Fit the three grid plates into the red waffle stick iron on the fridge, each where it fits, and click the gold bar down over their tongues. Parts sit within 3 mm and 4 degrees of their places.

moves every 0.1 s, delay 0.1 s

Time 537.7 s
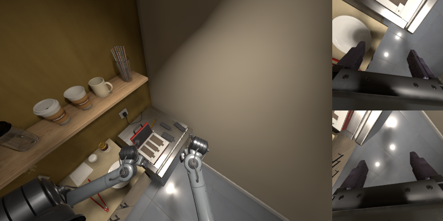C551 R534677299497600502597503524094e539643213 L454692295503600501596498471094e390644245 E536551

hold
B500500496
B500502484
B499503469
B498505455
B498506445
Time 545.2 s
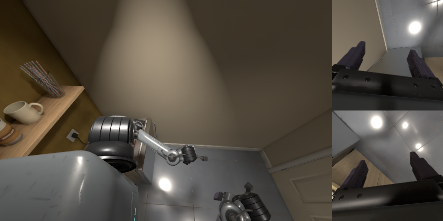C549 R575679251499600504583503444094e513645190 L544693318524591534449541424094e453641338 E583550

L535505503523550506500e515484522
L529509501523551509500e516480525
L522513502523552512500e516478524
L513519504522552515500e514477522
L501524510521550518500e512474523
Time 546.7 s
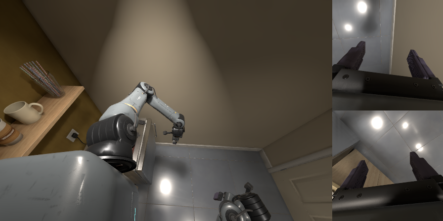C549 R575679251499600504583503444094e513645190 L517717364495597525527477593094e470599370 E583550

L409498528489496526500
L389496524493489527500
L378491522499485528500
L387484519502485526500
L406479515504486522500e494497501
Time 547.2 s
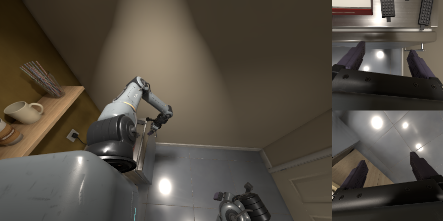C549 R574679251499600504583503444094e513645190 L461715381445583508521505598094e463593372 E583550

L425477512505489518500
L443479509505491514500
L459483506503494511500
L477490503502497506500
L491496501501499503500
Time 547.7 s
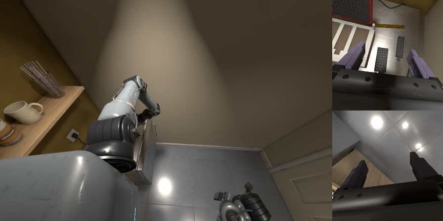C549 R574679251499600504583503444094e513645190 L422703388421561500500501600094e460591373 E583550

hold
L501500500
hold
hold
R500502500 L500503500
R500507500e500507500 L500508500e501507500
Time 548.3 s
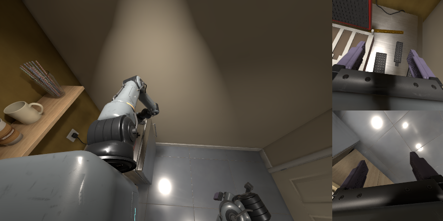C549 R575679251499600504583503444094e513645190 L420702388419559499499500600094e460591373 E583550

R500514500e500515500 L500514500e501513501
R500520500e500520500 L500520499e500519500
R500524500e499521500 L500524500e500524499
R500526500e498521501 L500525500e501525499
R500522500e499521500 L500522500e500522500
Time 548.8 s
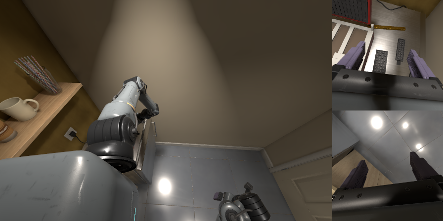C550 R574684251499600504584503445094e513649189 L417707386420559498498500600094e458596370 E583550

R500519500e500521500 L500520500e500520500
R500519500e500520500 L500520500e500519500
R500520500e500519500 L500520500e500519500
R500520500e500519500 L500519500e500519500
R500519500e500519500 L500519500e500518500
